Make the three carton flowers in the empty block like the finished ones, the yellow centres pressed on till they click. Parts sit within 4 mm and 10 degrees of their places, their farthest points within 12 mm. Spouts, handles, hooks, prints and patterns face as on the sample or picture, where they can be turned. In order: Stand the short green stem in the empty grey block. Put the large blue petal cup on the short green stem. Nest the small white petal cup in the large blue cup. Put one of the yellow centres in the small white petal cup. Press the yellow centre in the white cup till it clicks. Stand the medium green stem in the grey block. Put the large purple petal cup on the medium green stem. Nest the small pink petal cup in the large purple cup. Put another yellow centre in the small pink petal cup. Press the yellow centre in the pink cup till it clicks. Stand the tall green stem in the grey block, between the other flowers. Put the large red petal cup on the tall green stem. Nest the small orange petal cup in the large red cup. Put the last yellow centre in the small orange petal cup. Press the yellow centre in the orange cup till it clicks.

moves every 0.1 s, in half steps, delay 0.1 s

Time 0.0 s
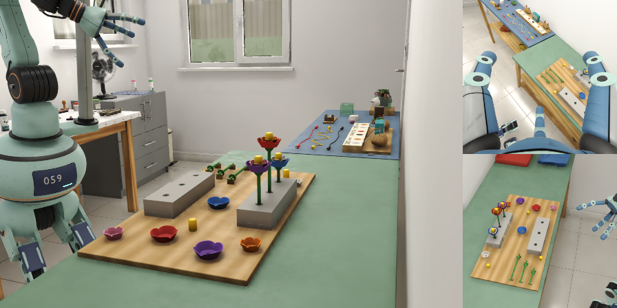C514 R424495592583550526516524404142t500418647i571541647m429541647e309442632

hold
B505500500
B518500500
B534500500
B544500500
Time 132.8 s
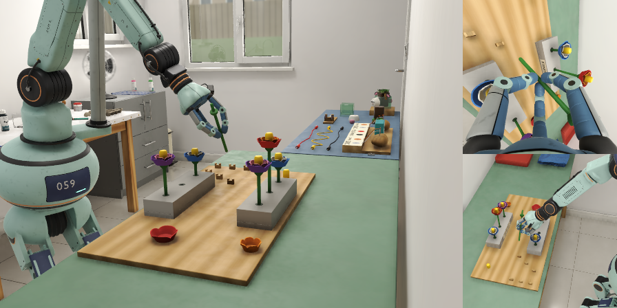C514 R490557534560576476530451418007t500487645i510505646m490505646e397444568

R448518473454480507500
R446524476457480508500i495499498
R444528476465484509500m506499498
R444532478473490510500
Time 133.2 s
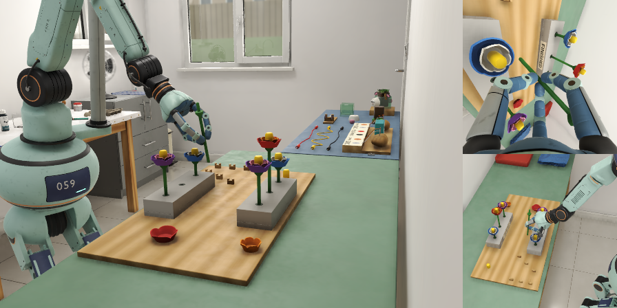C514 R478560528562568462544429445007t500487645i510505646m490505646e395443568

R455528482483496510500
R468520486493500507500i496498498m504498498
R483510492
R494504499500502502500
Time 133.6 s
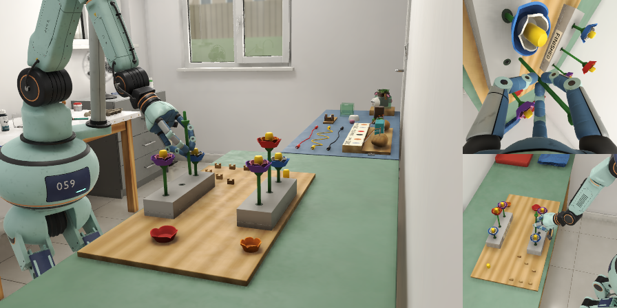C514 R469565524560566455551425457007t500487645i510505646m490505646e396444565

Rm504499498
Ri495499498
hold
hold
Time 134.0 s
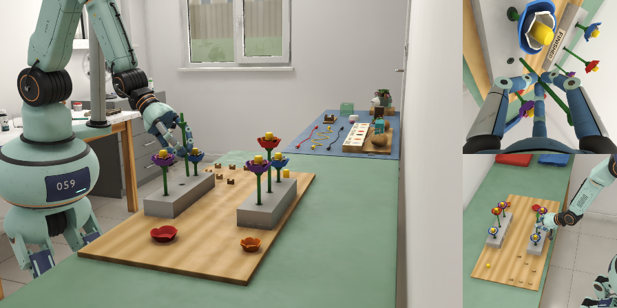C514 R468566524559567455551426457007t500487645i510504646m490505646e396445565

R490506489503500504500i495500498
R483510480503500508500
R485510482503500508500
R491508491m504500498
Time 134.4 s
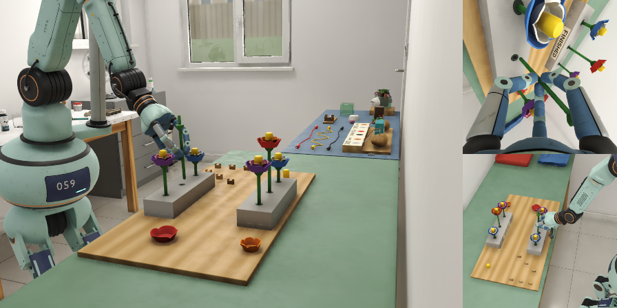C514 R465567521557570456554428456007t500487645i510505646m490505646e396445564

R496506499i496499498
R500506500
R500506500
R500508500
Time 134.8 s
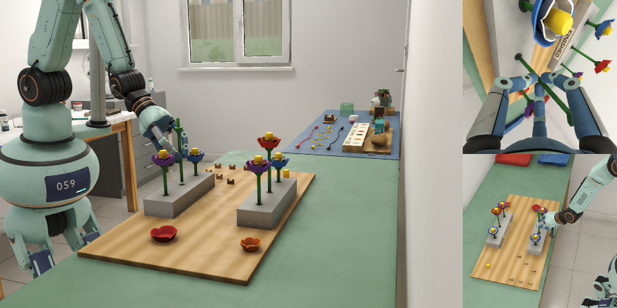C514 R465569521556570456555429455007t500487645i510505646m490505646e396445564

R500512500t500501500
R500514500
R500518500
R500520500
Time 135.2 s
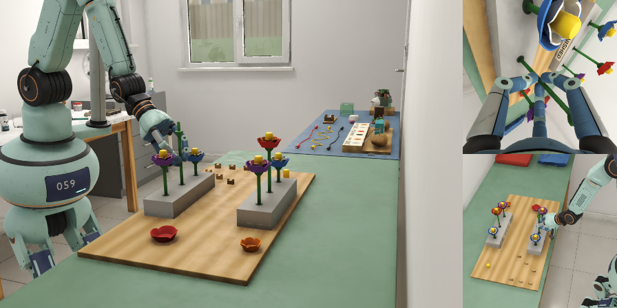C514 R465572521556570456555429455007t500488645i510505646m490505646e398446562

R500522500
R500522500
R500518500i495499498
R500514500
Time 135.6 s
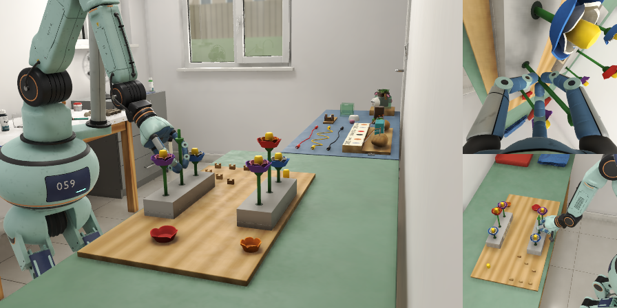C514 R465576521556570456554429455007t500488645i510505646m490505646e402449560

R500508500
hold
R500500500
hold
Rm505499499
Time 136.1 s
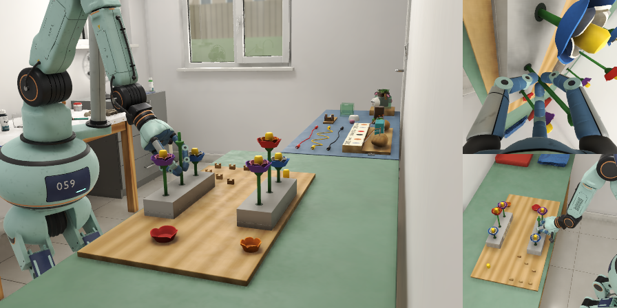C514 R465578521556570456554429455007t500488645i510505646m490505646e404451559

Rm505499498
Rt500501499
Ri494499498
Ri495499498m504499498
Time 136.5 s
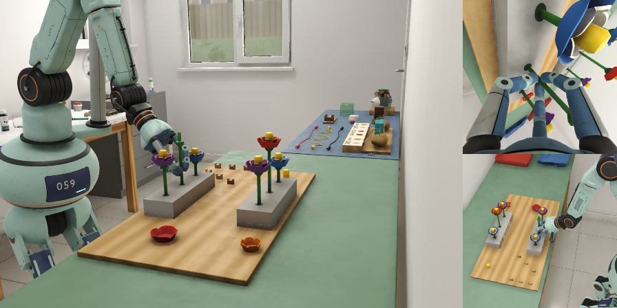C514 R465578521556570456554429455007t500488645i510505646m490505646e404451559

Rt500500501i498500499m501500499
R500498500t500498501i501501500m499501500
Rt500496501i503502500m497502500
Rt500494500i505503500m496503500
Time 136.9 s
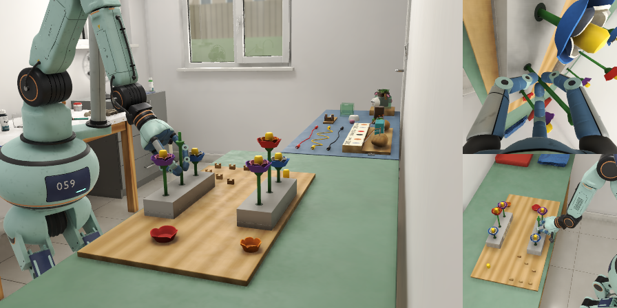C514 R465577521556570456554429455009t500487646i511505647m489506646e403451559

Rt500494500i507505500m494504500
hold
Rt500497501
hold
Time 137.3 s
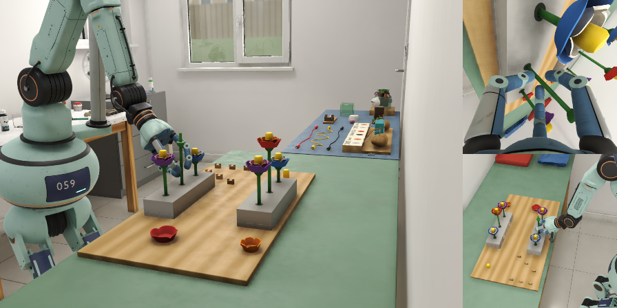C514 R465577521556570456554429455022t500481646i517510646m483509646e403450559

R500498500
R500496500
hold
hold
hold
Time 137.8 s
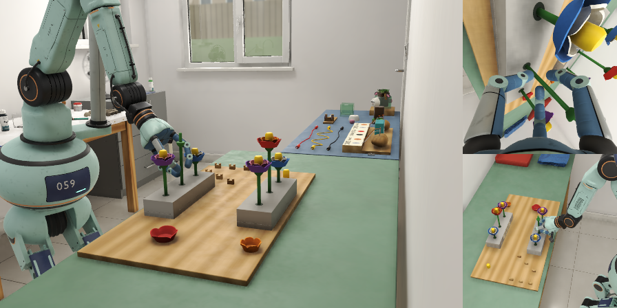C514 R465577521556570456554429455025t500480647i518510647m482510646e403450560

R487484510
R475470520
R470466518500500498500
R471468510
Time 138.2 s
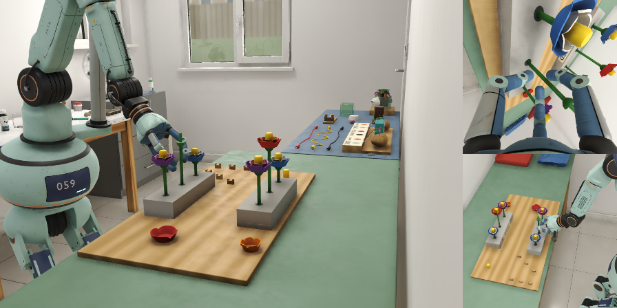C514 R461573523556570456554429455025t500480647i518510647m482510646e399447562

R466460489500506502500
R457450468503514504500
R450446449507518507500
R448448437511522508500
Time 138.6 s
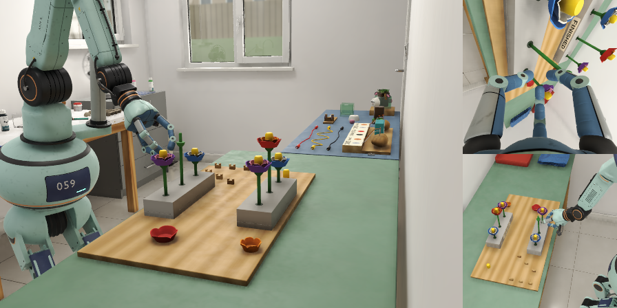C514 R453563519553572454552430451025t500480647i518510647m482510646e388441567

R453462424518524510500
R458480421520522509500
R473496439517516506500
R487508464511510505500
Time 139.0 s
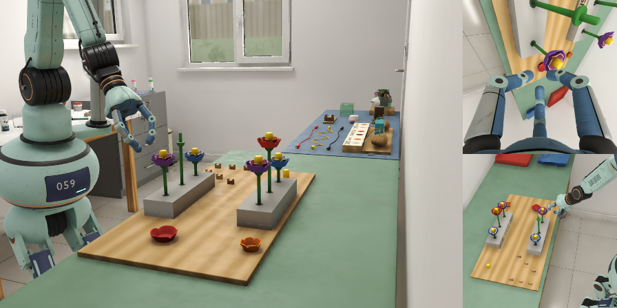C514 R443556504541580456547441435025t500480647i518510647m482510646e378437569

R490512475509506505500
R493512479508504503500
R497510478506504501500
R495510479506504499500
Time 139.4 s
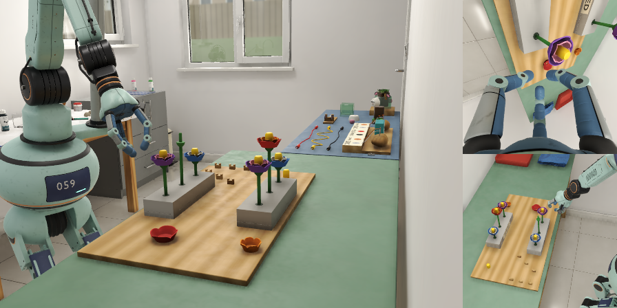C514 R441559499537584461546447429025t500480647i518510647m482510646e380438566

R493510481508502501500
R493510481508502501500
R495520464514506500500
R497536436526508498500
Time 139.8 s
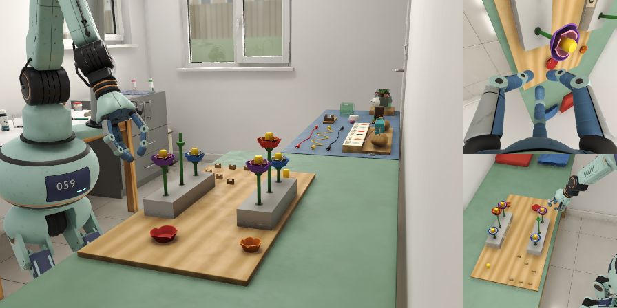C514 R440561494535587465544452424025t500480647i518510647m482510646e382440562

R502546415533506493500
R509546406534504487500
R517544411530500482500
R524544414523498478500
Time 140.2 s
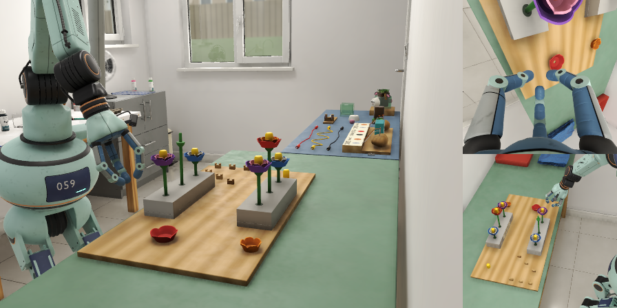C514 R441571477540590485538469413025t500480647i518510647m482510646e387450544

R526542426516496482500
R524542446508496487500
R522536469505498491500
R516524486501498496500
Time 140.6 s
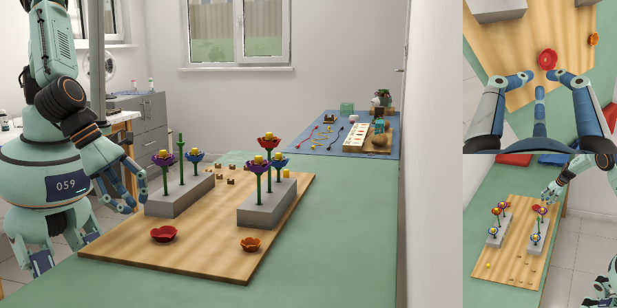C514 R447580463551586497537475411025t500480647i518510647m482510646e390466526

R507514495
R504506499
hold
hold
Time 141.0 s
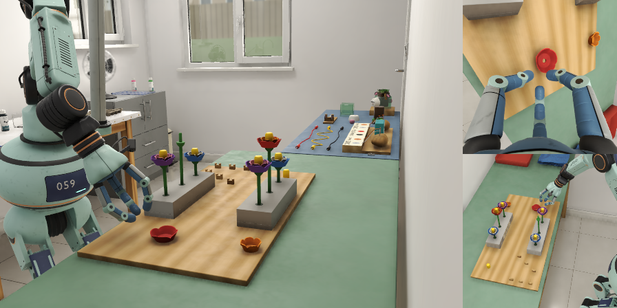C514 R449583462552586497538475411025t500480647i518510647m482510646e392470523

hold
hold
R508516501t500502499i497498499m502499499
R516534500t500509496i489494495m510494495
R520540499t500503499i496498499m503499499
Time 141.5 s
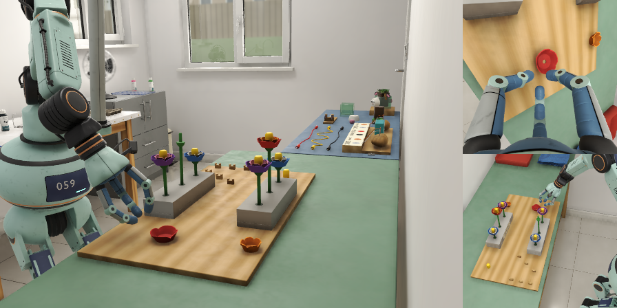C514 R450585462551586497537475411023t500481646i517510646m483509646e392470523

R518536499t500509497i489494495m511494495
R514528500t500498502i503502503m497502503
R512522498t500502499i496498498m503498499
R510518499t500495503i506503504m495503504
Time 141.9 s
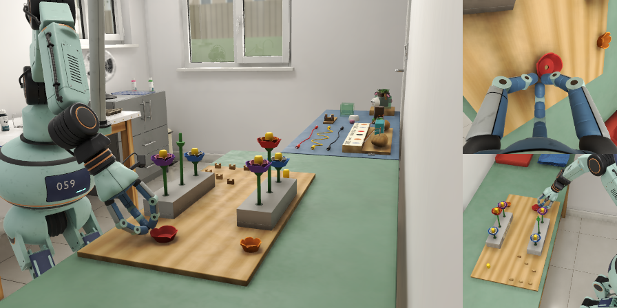C514 R453592462551586497538475411009t500487645i510506644m489506644e395476520

R508518501i504502502
Rt500497502
hold
Rt500498501m499501500
Rt500497501
